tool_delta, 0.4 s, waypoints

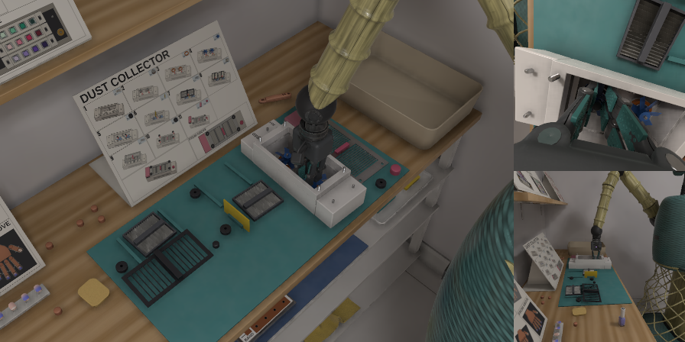R 122 1059 899, 0 100 0, -66 0 75, 16. Base. Camera 1124, 0 76 65, 100 0 0

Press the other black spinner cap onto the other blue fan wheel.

R500500494500500500514 B500500500
